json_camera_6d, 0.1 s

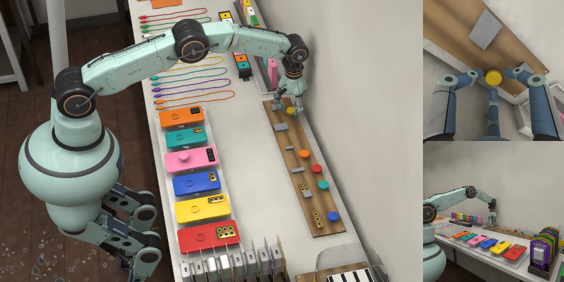R 276 -114 2073, 6 70 71, -35 -66 67, 43, tips 0 -29 146, 26 15 146, -25 15 147. Base. Camera 1458, -6 -70 -72
{"arm": {"position": [0.276, -0.114, 2.073], "rotation": [-0.937, 0.283, -0.205, -0.346, -0.655, 0.672], "gripper": 0.043, "thumb": [0.000, -0.029, 0.146], "index": [0.026, 0.015, 0.146], "middle": [-0.025, 0.015, 0.147]}, "base": [0.000, 0.000, 0.000]}

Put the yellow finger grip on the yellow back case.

{"arm": {"position": [0.277, -0.111, 2.077], "rotation": [-0.937, 0.284, -0.204, -0.345, -0.655, 0.672], "gripper": 0.037, "thumb": [0.000, -0.027, 0.146], "index": [0.023, 0.013, 0.146], "middle": [-0.022, 0.013, 0.146]}, "base": [0.000, 0.000, 0.000]}
